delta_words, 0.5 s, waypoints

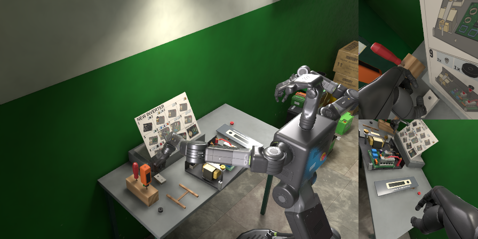R 628 1102 1775, 0 100 0, -100 0 10, 7, tips 15 31 124, 15 62 125, 6 43 74, -10 40 66, -21 39 60. L -131 1307 1366, 0 100 0, 90 0 44, 9, tips 18 -30 106, 18 -64 108, 7 -44 74, -10 -40 66, -21 -39 59. Base. Camera 1375, 0 57 82, 100 1 0

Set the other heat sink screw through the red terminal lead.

R right 1 tipaway 0 open 1t500500500i500500500m500500500r500501499l500500500 L down 61 away 1 ccw 1 open 1t500500500i500500500m500500500l500500500
